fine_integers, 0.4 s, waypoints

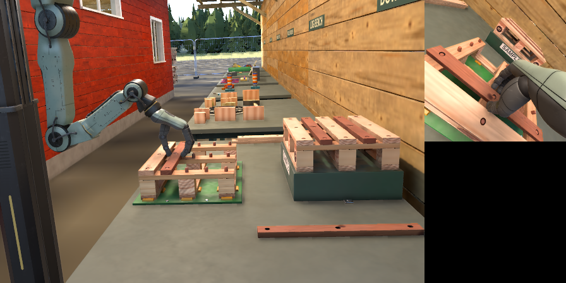R 456 -76 114, 1 -1 -100, 100 -8 1, 35, tips 19 27 148, 27 82 150, 5 81 150, -16 78 145. Base. Camera 440 -1462 459, 10 97 -22, 99 -12 -5
45629,-7583,11362,23007,21128,26,3544,1902,2715,14842,2693,8248,15019,491,8091,14970,-1610,7837,14544,0,0,0

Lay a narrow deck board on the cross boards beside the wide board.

47934,-4032,13794,21675,22474,47,4375,1992,2477,14839,2692,8634,15017,491,8662,14968,-1611,8773,14546,-10,0,-2
